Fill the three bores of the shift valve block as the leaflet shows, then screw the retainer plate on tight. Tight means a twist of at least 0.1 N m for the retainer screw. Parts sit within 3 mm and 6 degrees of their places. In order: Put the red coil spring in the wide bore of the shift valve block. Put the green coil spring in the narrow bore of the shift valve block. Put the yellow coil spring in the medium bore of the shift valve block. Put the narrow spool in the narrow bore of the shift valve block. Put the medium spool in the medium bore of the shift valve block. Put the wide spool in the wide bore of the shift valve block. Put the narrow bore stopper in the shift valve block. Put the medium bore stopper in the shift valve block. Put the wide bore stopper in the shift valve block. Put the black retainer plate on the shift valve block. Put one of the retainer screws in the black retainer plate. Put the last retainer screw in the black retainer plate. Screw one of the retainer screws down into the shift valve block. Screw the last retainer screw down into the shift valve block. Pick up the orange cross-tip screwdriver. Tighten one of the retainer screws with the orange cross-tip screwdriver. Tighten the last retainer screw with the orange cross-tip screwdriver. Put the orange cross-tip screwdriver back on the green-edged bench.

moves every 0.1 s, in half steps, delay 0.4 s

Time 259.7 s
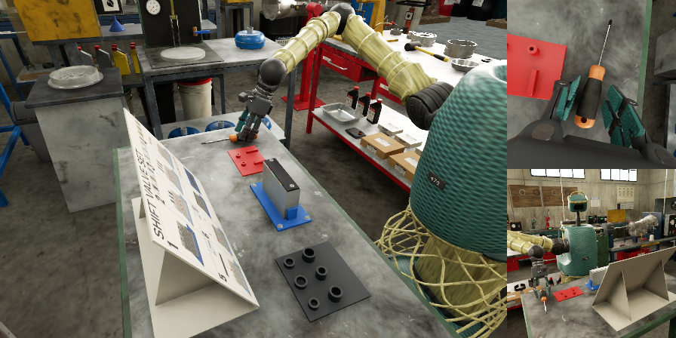C536 R494629487459591488473500596050e590553586

R502414501e500534513
R509408504e502520508
R518406503e504514507
R523406508e509510508
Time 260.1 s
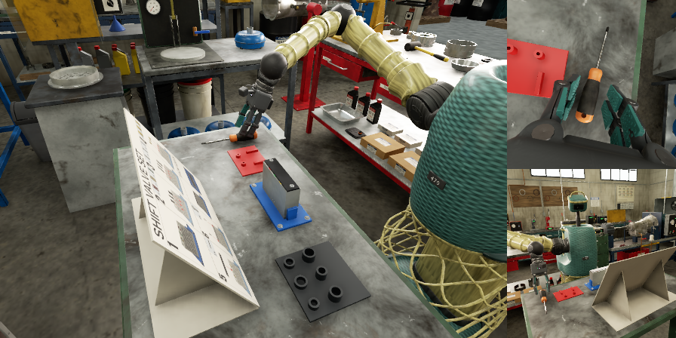C536 R495620486459591488473500596050e591557588

R526412511e506510505
R528420511e504512505
R525432507e502502501
R518450505
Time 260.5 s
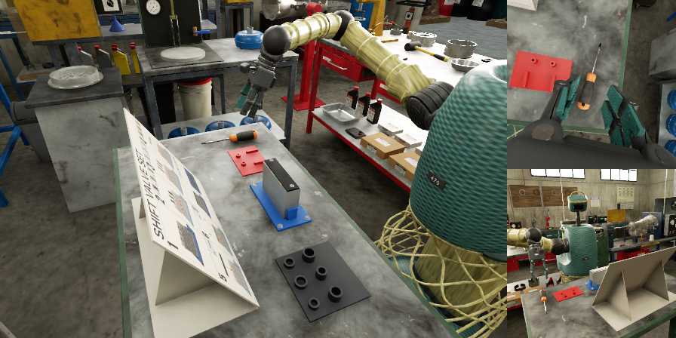C536 R497600488459590488473500596050e593561590

R511468503
R506486500
hold
hold
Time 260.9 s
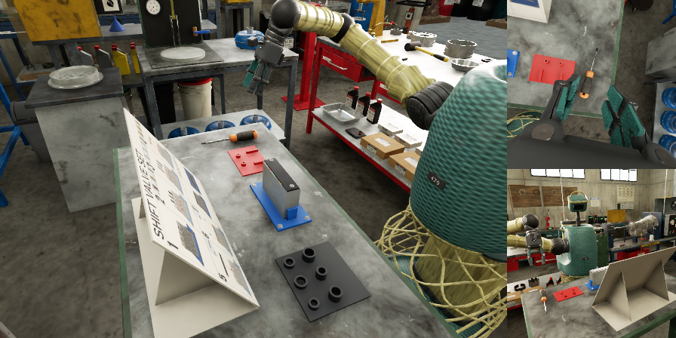C536 R503584490459590488473500596050e594562591

hold
hold
hold
hold
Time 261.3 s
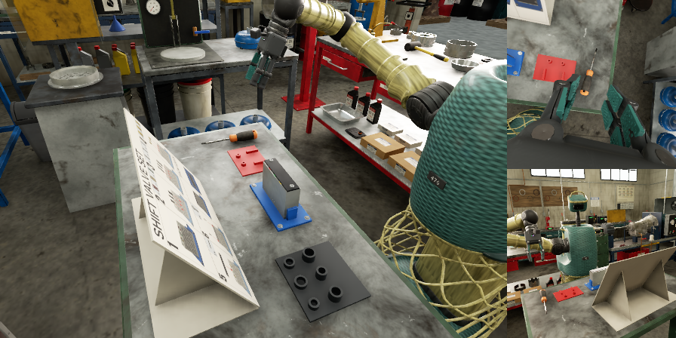C536 R504582490459591488473500596049e594561591

R501498498
hold
hold
hold
